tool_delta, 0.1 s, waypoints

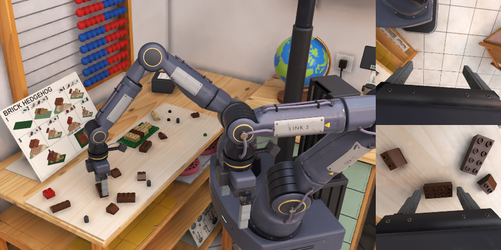R -295 980 1260, 0 100 0, 42 0 -91, 79. L 119 683 804, 0 100 0, 26 0 -97, 110. Base. Camera 1021, 1 50 87, 100 -1 0

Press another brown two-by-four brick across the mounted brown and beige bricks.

R500501511500500501500 L501500500500500500500 B500500500
